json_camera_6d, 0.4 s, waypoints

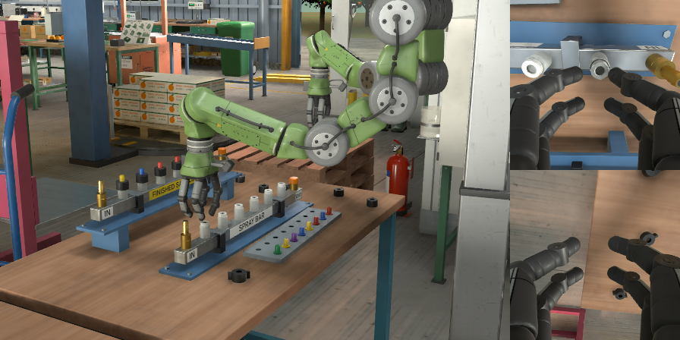R 208 -154 2267, 0 97 26, -35 24 -91, 28, tips 18 -22 147, 18 21 147, -18 21 147, -18 -21 147. L -130 99 1651, -1 97 26, -50 22 -84, 25, tips 18 20 146, 18 -20 145, -18 -19 145, -18 18 145. Base. Camera 633, 0 -97 -26
{"right": {"position": [0.208, -0.154, 2.267], "rotation": [0.938, 0.090, -0.336, -0.348, 0.241, -0.906], "gripper": 0.028, "thumb": [0.018, -0.022, 0.147], "index": [0.018, 0.021, 0.147], "middle": [-0.018, 0.021, 0.147], "ring": [-0.018, -0.021, 0.147]}, "left": {"position": [-0.130, 0.099, 1.651], "rotation": [0.865, 0.134, -0.483, -0.501, 0.217, -0.838], "gripper": 0.025, "thumb": [0.018, 0.020, 0.146], "index": [0.018, -0.020, 0.145], "middle": [-0.018, -0.019, 0.145], "ring": [-0.018, 0.018, 0.145]}, "base": [0.000, 0.000, 0.000]}

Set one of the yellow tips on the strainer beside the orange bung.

{"right": {"position": [0.209, -0.154, 2.268], "rotation": [0.938, 0.090, -0.336, -0.348, 0.240, -0.906], "gripper": 0.028, "thumb": [0.018, -0.022, 0.147], "index": [0.018, 0.021, 0.147], "middle": [-0.018, 0.021, 0.147], "ring": [-0.018, -0.021, 0.147]}, "left": {"position": [-0.011, 0.080, 1.741], "rotation": [0.872, 0.126, -0.472, -0.489, 0.222, -0.844], "gripper": 0.029, "thumb": [0.018, 0.022, 0.147], "index": [0.018, -0.022, 0.146], "middle": [-0.018, -0.022, 0.147], "ring": [-0.018, 0.022, 0.147]}, "base": [0.000, 0.000, 0.000]}
